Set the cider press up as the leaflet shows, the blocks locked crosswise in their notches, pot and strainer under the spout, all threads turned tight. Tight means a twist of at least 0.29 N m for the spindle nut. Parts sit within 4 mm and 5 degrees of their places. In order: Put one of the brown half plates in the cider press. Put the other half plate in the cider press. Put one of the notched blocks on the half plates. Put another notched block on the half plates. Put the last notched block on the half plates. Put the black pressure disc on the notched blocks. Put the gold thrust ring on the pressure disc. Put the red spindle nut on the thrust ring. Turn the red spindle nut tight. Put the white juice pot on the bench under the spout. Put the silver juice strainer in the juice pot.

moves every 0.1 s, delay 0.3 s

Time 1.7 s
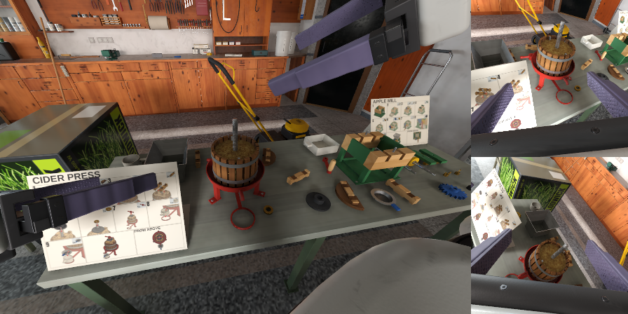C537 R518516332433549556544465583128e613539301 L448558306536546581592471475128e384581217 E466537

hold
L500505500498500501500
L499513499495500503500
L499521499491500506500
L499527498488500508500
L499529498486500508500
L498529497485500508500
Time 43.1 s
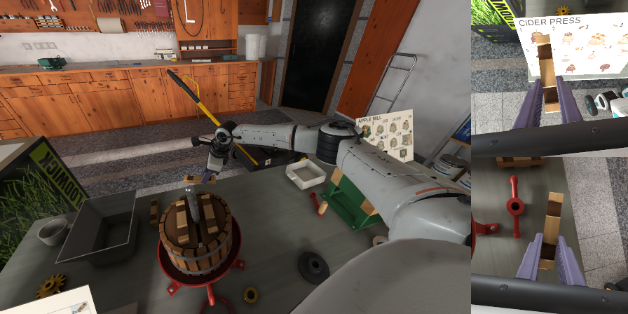C537 R465629382461591517502482598023e556556334 L366569214486593533592500539023e405532128 E466537

R518457476497494500500
R517457475497494499500
R516456475496494499500
R516456474496495499500
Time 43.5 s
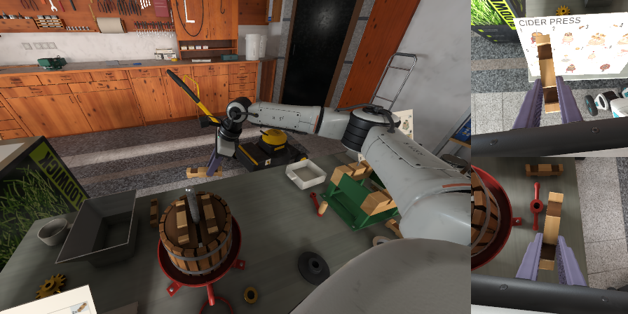C537 R474609372460591508492488599023e568547333 L366568214486593533592500539023e405532128 E466537

R515457473497495499500
R513457472497495500500
R511457470497496500500
R510458468497496499500
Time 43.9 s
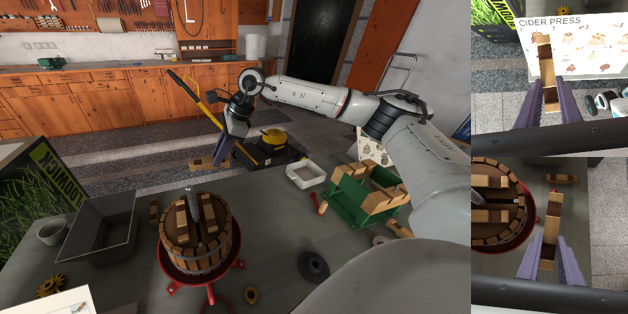C537 R481590361460592501485492598023e576541330 L366568214486593533592500539023e405532128 E466537

R507461465498496499500
R504464461498496500500
R499473458498497500500e500486498
R493485457498497499500
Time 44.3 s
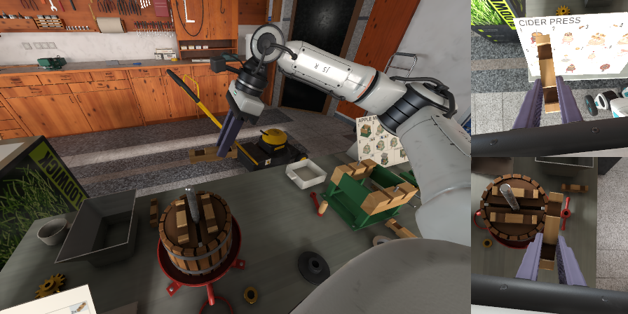C537 R486571348461592496478495598023e579535328 L366568214486593533592500539023e405532128 E466537

R488502459498497499500
R485520464498498500500
R486533472498498501500
R488542479
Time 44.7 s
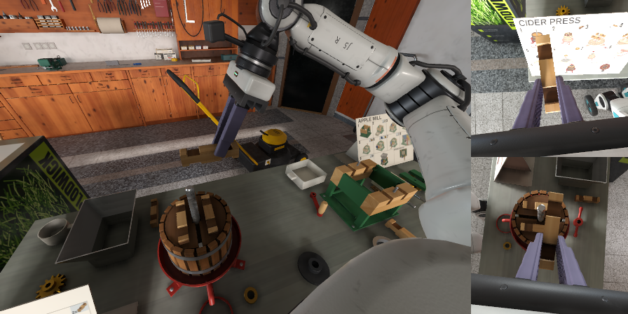C537 R486560330462592493474497597023e579530328 L366569214486593533592500539023e405532128 E466537

R490548486499499500500
R493550491499499500500
R496546495e503514500
R499538498
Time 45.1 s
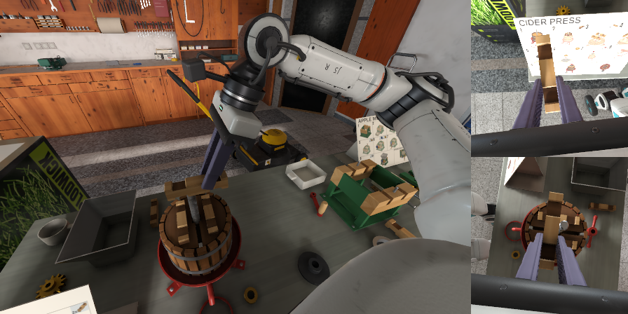C537 R480573317462592490471499596023e577534329 L366569214486593533592500539023e405532128 E466537

R500525499500499500500
R500511499
R500502500
hold
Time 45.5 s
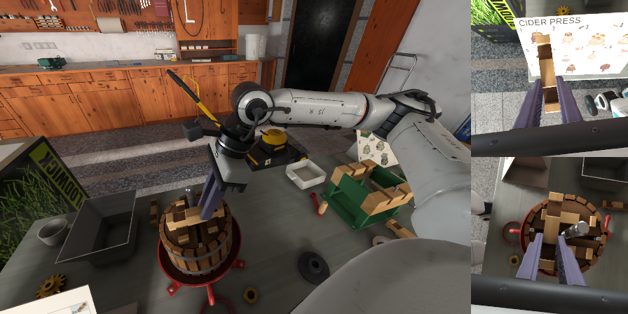C537 R477593314463592488471500596023e577540330 L366568214486593533592500539023e405532128 E466537

hold
R498504501501500501500
R497507502502500502500
R497509502
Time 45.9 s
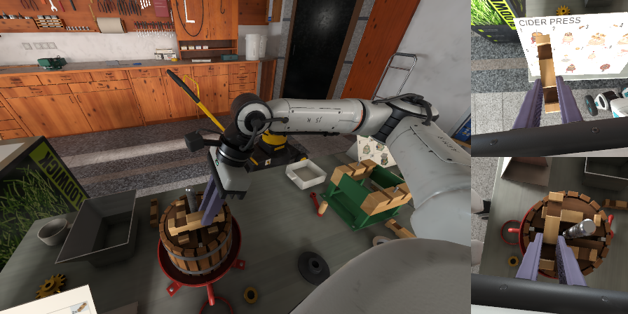C537 R477596314463592488470500595023e577542330 L366569214486593533592500539023e405532128 E466537

R498509502501500501500
R499509501
R500509500
R500507500
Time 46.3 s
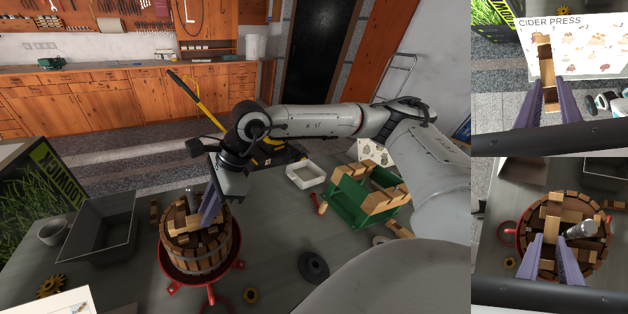C537 R476600315461592490470498595023e577543330 L366569214486593533592500539023e405532128 E466537

R500505500
R500503500
hold
hold
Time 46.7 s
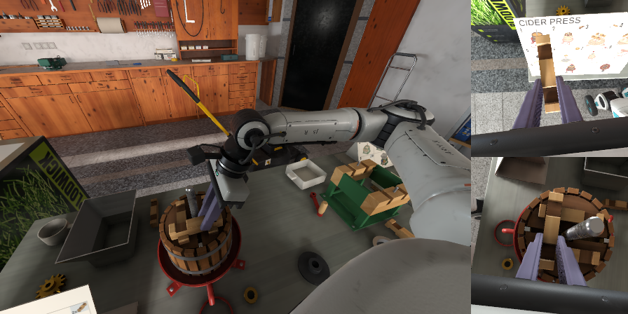C537 R476603315461592490470497595023e577545330 L366569214486593533592500539023e405532128 E466537

R500500500
hold
hold
hold
R500500500500500500510
R500500500500500500508
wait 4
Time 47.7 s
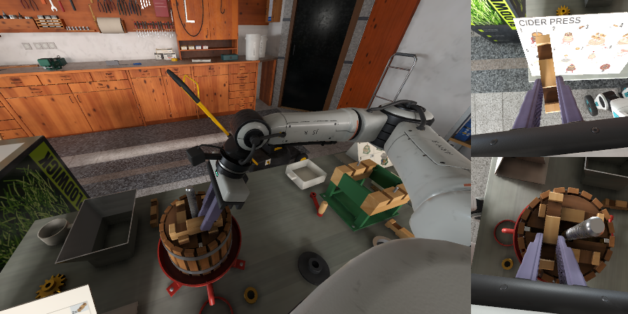C537 R476603315461592490470497595023e577545330 L366569214486593533592500539023e405532128 E466537

R502496501
R507487502500501500500
R514480506500504500500
R522480512500507500500
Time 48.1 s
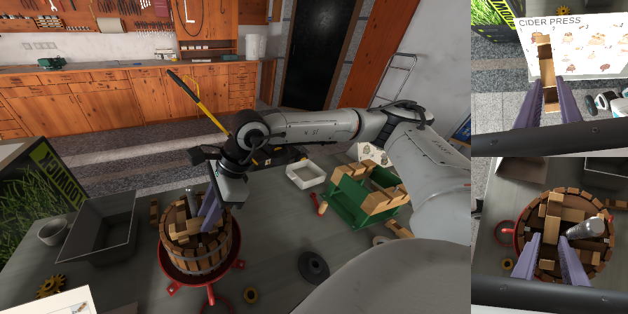C537 R476603315461592490470497595031e577545330 L366569214486593533592500539023e405532128 E466537

R529488519500510499500
R534502527500513498500
R536514532499514498500
R535522533499515499500
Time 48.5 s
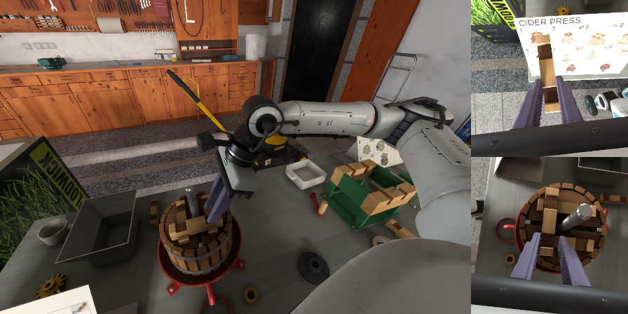C537 R482596318460591493475497597031e584542327 L366569214486593533592500539023e405532128 E466537

R532526533500516499500
R531529532500517498500
R530530532499517498500
R530530532499517498500
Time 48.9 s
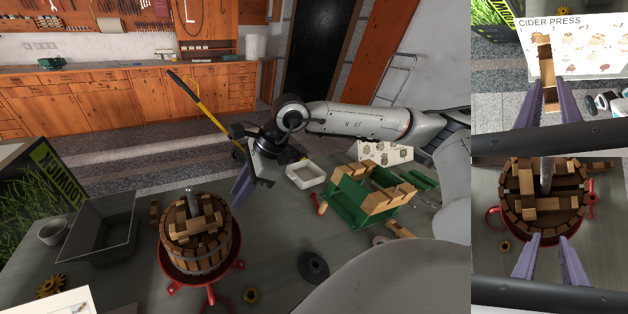C537 R498601331461592500496498600031e598544318 L366569214486593533592500539023e405532128 E466537

R530530532500517498500
R529530531500517499500
R527526528500515499500
R522518522500511499500
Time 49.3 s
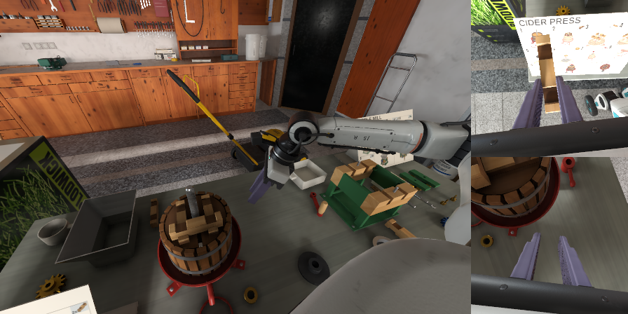C537 R511614345465593508522500598031e605546311 L366568214486593533592500539023e405532128 E466537

R514511514500507499500
R507505506
hold
R500500500500500500500
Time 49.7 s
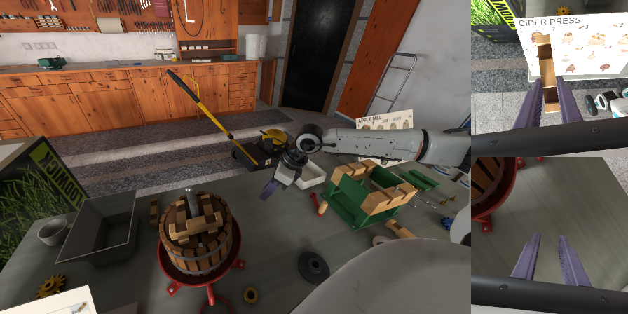C537 R523625357469594515543500590031e607547309 L366568214486593533592500539023e405532128 E466537

hold
hold
B500500498
B498500489
B496500475
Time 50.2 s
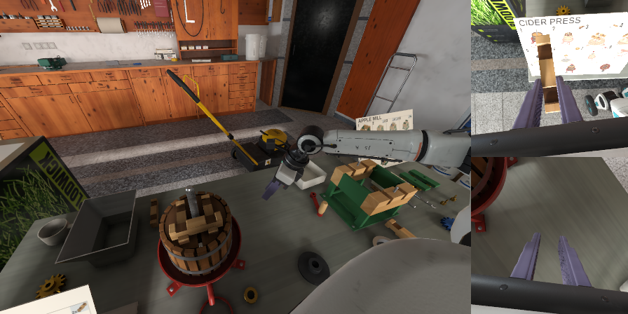C537 R525626359470594515545500589031e607547309 L366569214486593533592500539023e405532128 E466537

R501500500 B495500461
R502500500 L501499501 B493500449
L500500502 B492501440
B491501433
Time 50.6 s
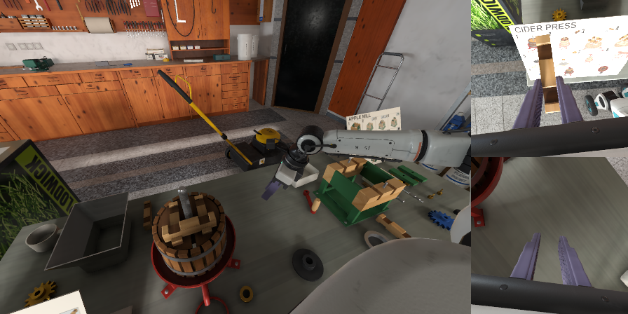C537 R525626359470594515545500589031e606547311 L366569214486593533592500539023e406532127 E466537

B490501429
R501500500 B490500428
B491500431
R500500500 B491501438
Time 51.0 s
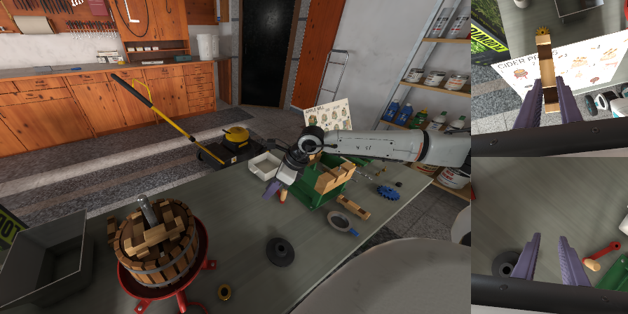C537 R525626359470594516545500589031e604547312 L366569215486593533592500539023e407532126 E466537

B492501446
B494500457
R499500500 B496500470
L500500500 B498500484
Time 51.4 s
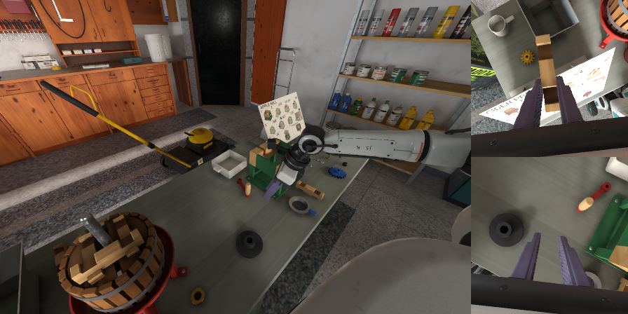C537 R525626358469594515545500589031e605547311 L366569215486593533592500539023e406532127 E466537

R498500500 L500500498
hold
hold
hold
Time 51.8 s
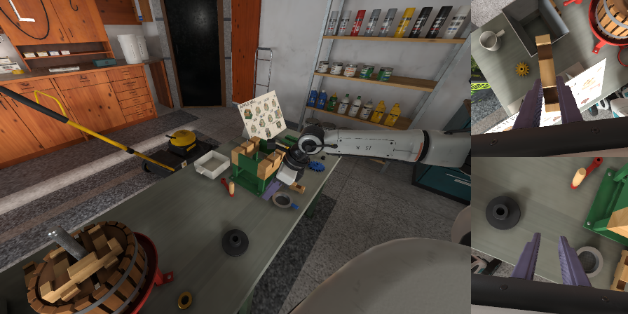C537 R525626358469594515545500589031e607547308 L366569214486593533592500539023e405532128 E466537

hold
R507503506500501500519 L503502508500503500500
R516507513 L507506517500506500500
R526510520500502501500 L510509529500510500500
R533511525501503501500 L513510540500514500500
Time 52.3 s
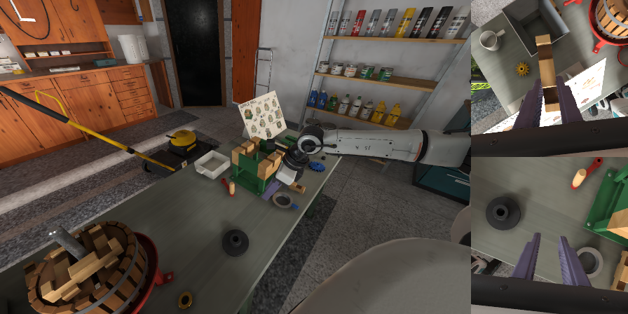C537 R525626359470594515545500589031e607547309 L366569214486593533592500539023e405532128 E466537

R537510527501504501500 L513511547500516500500
R538509528500504501500 L512511550501518500500
R539508528500504501500 L511511551501519500500
R539506529501504500500 L510509551501518500500
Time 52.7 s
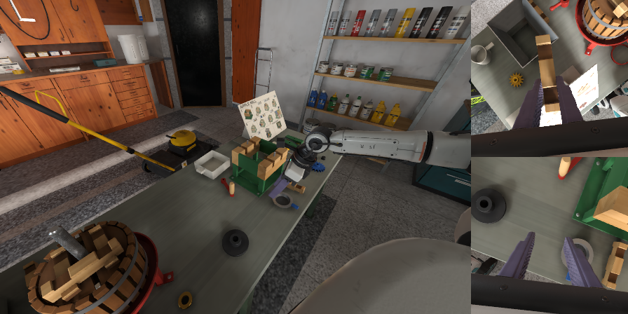C537 R535630367469594517548500588050e609546306 L370572226491594534597500525023e396533135 E466537

R539506530501504500500 L509508551501518500500
R537507531501504501500 L509508551501518501500
R534510532501505501500 L509507551501518501500e482518559
R531514532501505500500 L511507551500518500500e488514558
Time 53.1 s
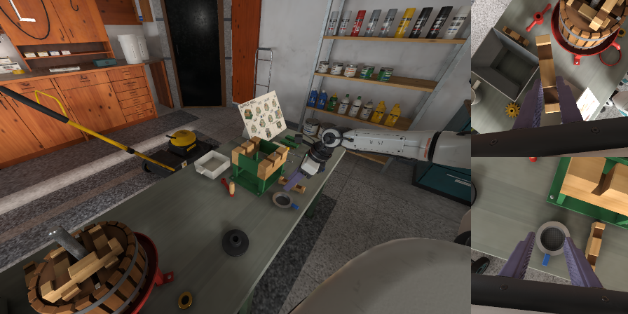C537 R553634379469593519553501585050e610546305 L376577249502593536600499497023e379542155 E466537

R523520529501504500500 L515507551501518500500e493511556
R515526523501503500500 L519509549501517501500
R506526514501502500500 L524511545501516501500
R500521507 L530513541501516500500
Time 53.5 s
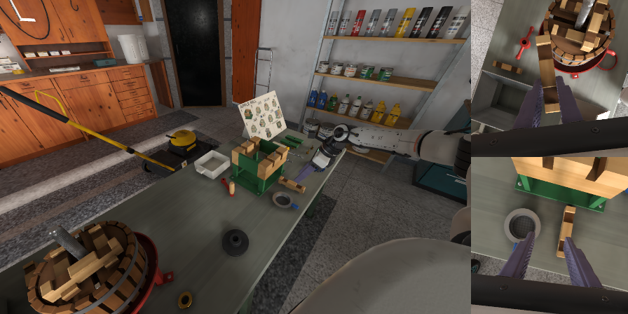C537 R568638393469593521559501581050e606549310 L380580271512593534595499469023e371552182 E466537

R499512502501501499500 L533518534501515500500
L532523527501513500500
R500500500 L523526516501510500500
L512523507501506500500
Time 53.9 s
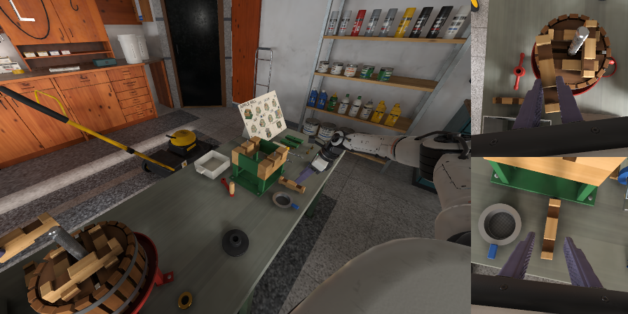C537 R572648400469592523561501579050e599555316 L391585292520593530584499445023e371555204 E466537

L505514501
L502504499500501500500
hold
hold
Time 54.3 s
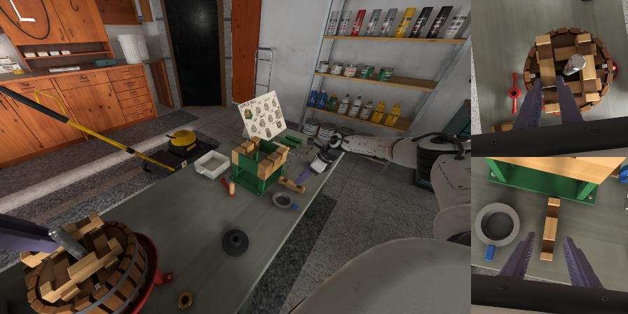C537 R572649400470592524562500579050e599556316 L401596300524593527574500433023e374560212 E466537

R499512502 L500503501
R498524503 L501507501500499499500
R497527503e485512508 L501509501
R497523502 L501508501
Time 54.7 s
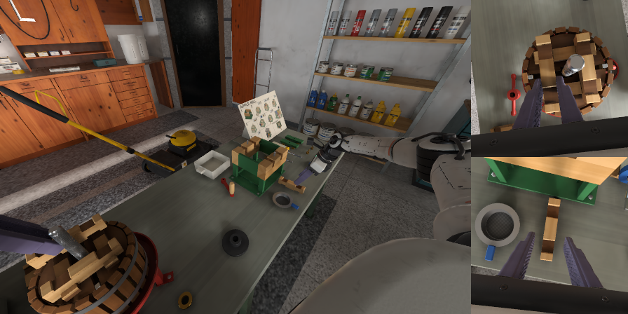C537 R571649400470592524562500579050e599556316 L402597299524593526573500432023e374561212 E466537

R498512502501501500500 L500507500
L500507500
R501500500 L500507499
L500505500
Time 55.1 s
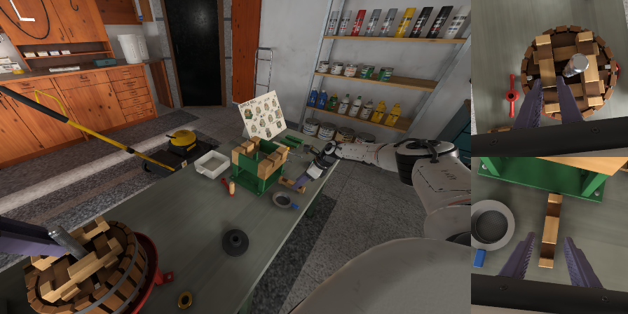C537 R570660401469592524561500579050e593561319 L402600300525593527574499433023e374562212 E466537

L500503500
L500501500
hold
hold
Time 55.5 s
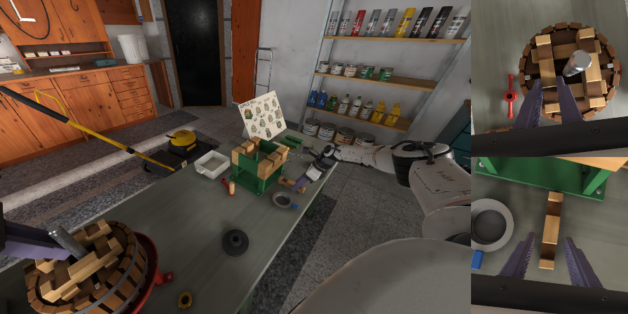C537 R570661401470592524562500578050e592562319 L402603300525593527574499433023e375563211 E466537

R500500500500500500460 L500501500500500500510
R500500500500500500460 L500501500500500500508
R500500500500500500460
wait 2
R500500500500500500469
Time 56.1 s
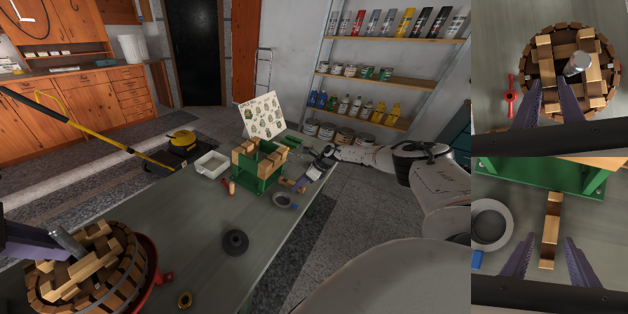C537 R570661401470592524562500578050e592561319 L402603300525593527574500433033e375563211 E466537

hold
hold
R499494499 L498494498500499500500
R498483497 L494484495500497500500
R494473490 L489473493501492501500
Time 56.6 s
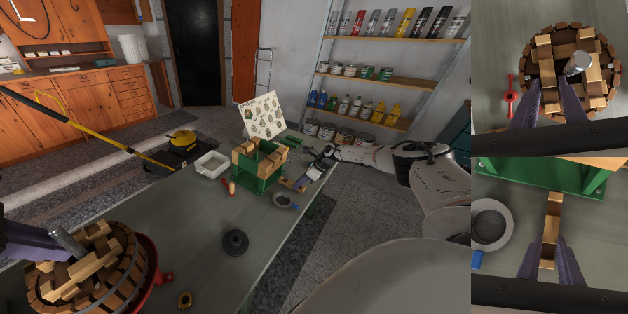C537 R570661401470592524562500578023e592561319 L402603300525593527574500433031e375563211 E466537

R487468479 L485466493501487502500
R482466471 L481464499501483502500
R478465469 L477468508501482502500
R476466469 L475479517501482503500
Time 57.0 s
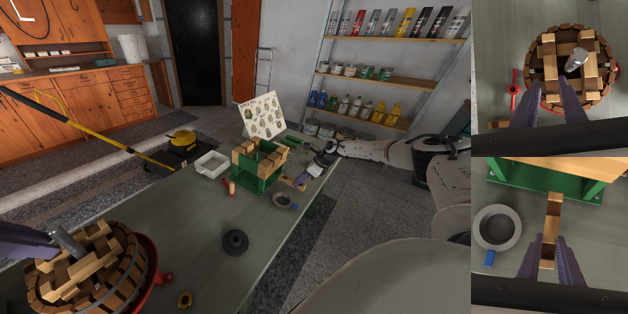C537 R568652398470592525562499578023e597556317 L399595298521593529580501440031e373561209 E466537

R475467469 L473493525501482503500
R474468468499501501500 L473506528501482503500
R473469469 L475517527501482503500
R472470469499500500500 L477524524501482504500
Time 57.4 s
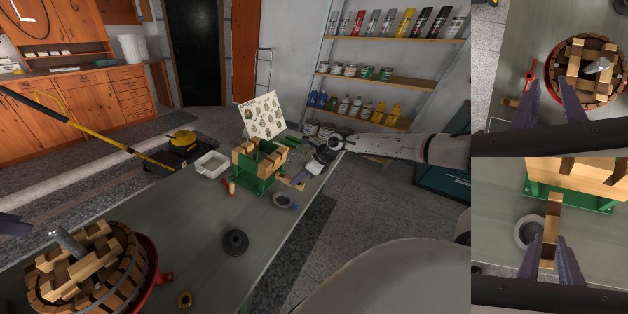C537 R558637384470592525562499578023e609547307 L388583303509593535593505464031e373554211 E466537

R471470470 L478529520501482504500
R470470470 L479532516501482503500
R469471470 L479535513500482503500
R468471471 L479537509500482504500
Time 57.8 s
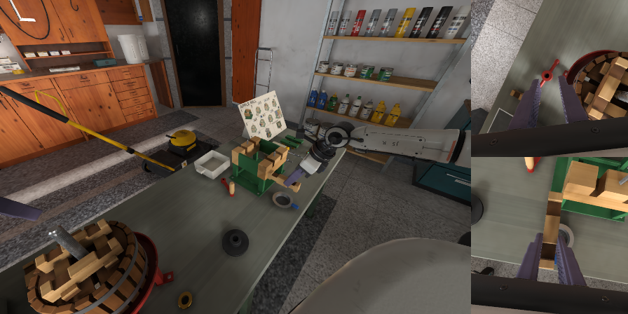C537 R546623371470592525563499577023e614544299 L378591314495593536599509491031e375555219 E466537

R467472471 L480538505500481504500
R466474471499501501500 L480539502500481503500
R465474472 L480540498499482503500
R464475473 L480540494499482503500
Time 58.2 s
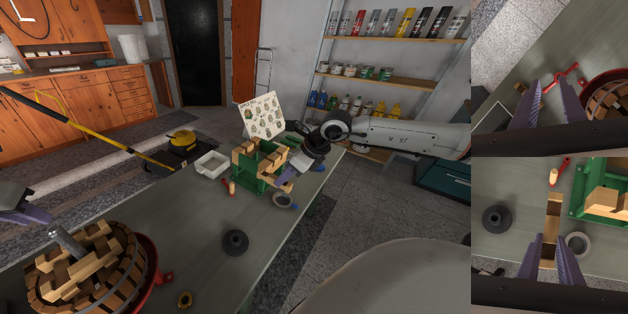C537 R532610358470592525563499577023e615543298 L368606319481593533597514519031e378559223 E466537

R463476473 L479540490499482503500
R463477473500500500500e473499531 L479541484499482503500
R462477474e467495532 L478541479499482503500e502507498
R461478474e461493533 L478538474499483503500e502514494
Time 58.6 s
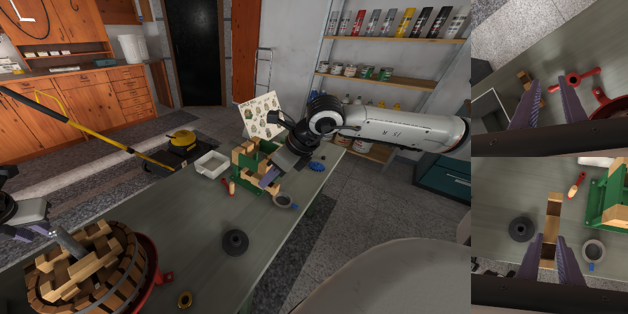C537 R517599345470592525564500577023e610544305 L359624318469592524588518545031e381566226 E466537

R460480474499501500500 L479534469498484503500e503519490
R459481475 L483528473498487502500
R458482476 L488521483499492501500
R457484476 L494514492500496500500
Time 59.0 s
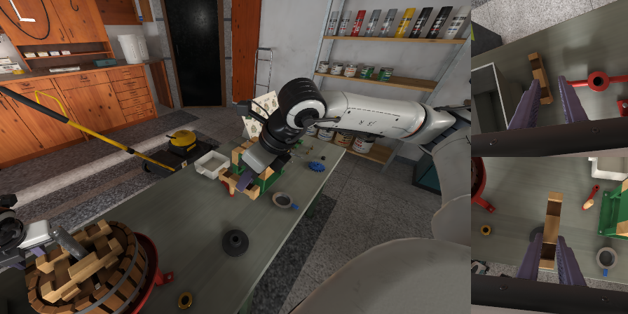C537 R500589334471592526565499576023e595543320 L350641308460591512572522566031e383572225 E466537

R456485477 L498506498
R456487477500500501500
R455489477500501501500e444484504
R454491479
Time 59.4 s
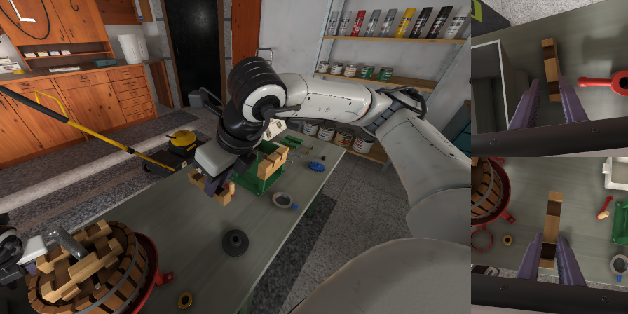C537 R481582323471592525565500576023e571538332 L345650301458591507563524574031e384576223 E466537

R454493479
R453496480
R452499480500500501500
R452503481
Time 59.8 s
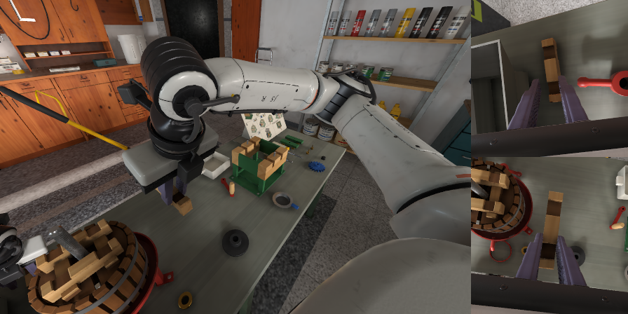C537 R460577314472592526566500575023e546532334 L345650301458591507564524573031e384576223 E466537

R453508483
R456515485500500501500
R460524487
R469528490
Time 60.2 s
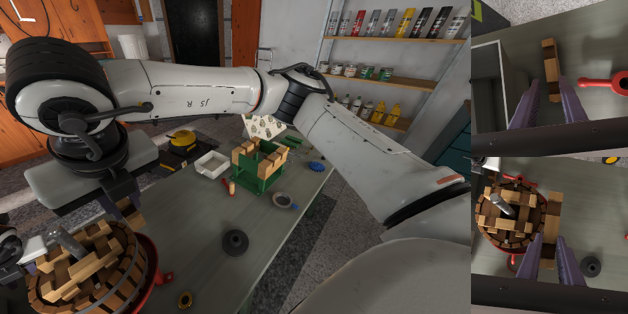C537 R439578305472592526566499575023e522529329 L345649301458591507564524573031e384576223 E466537

R483528495500500502500
R494521499
R499510500
R501502501500500500500
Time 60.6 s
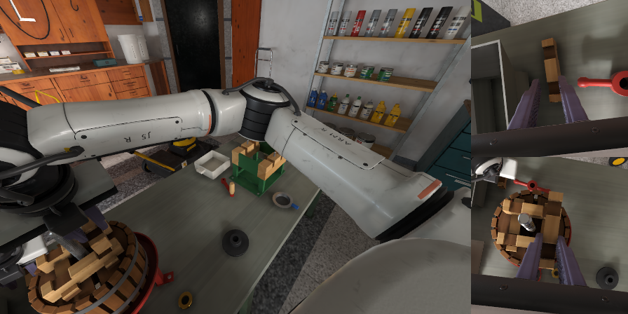C537 R424588300472592526567499574023e507533322 L345650301458591507564524573031e384576223 E466537

R501500500
hold
R500500500 E508501
E531505
E564510
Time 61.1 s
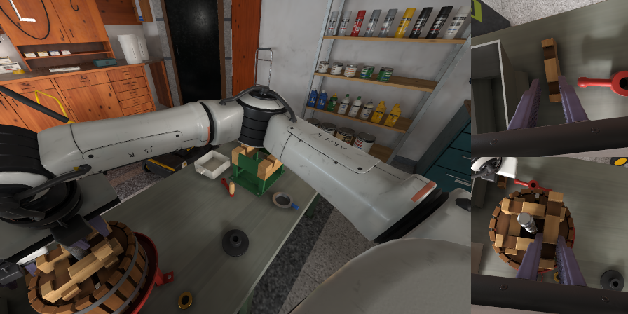C537 R423592300471592526567500574023e506536322 L345649301458591507564524573031e384576223 E466537

E596515
E619518
E627519
E619518
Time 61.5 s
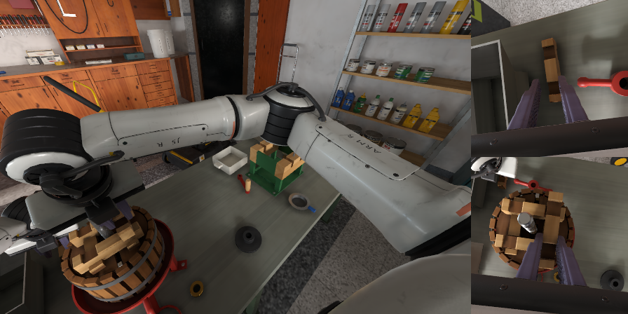C538 R436591311476592530578500562023e521535319 L359649325460591514575524562031e384576242 E476538

E594514
E559509
hold
hold
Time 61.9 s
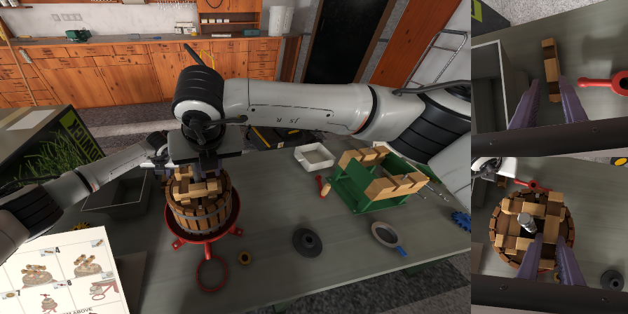C543 R486590331495592539599500514023e563534294 L427647381472591532596524515031e406574297 E507543

hold
hold
hold
hold
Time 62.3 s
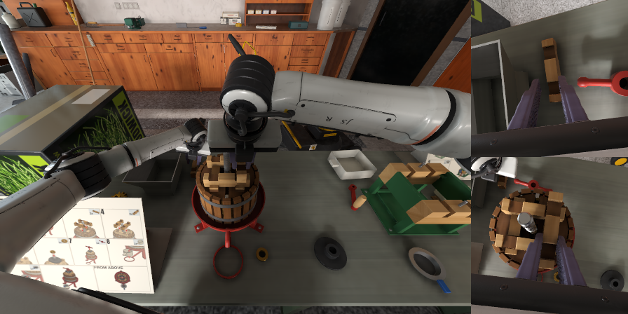C544 R500589331500592539600500499023e572533283 L450647390477591536597524501031e417573309 E515544

R499503502500501500500 L499504501500500500519
R498507503 L499508502
R498509503500501500500 L499509502
R499508502 L500509502
R500508501 L500510502
R500508500 L499512503
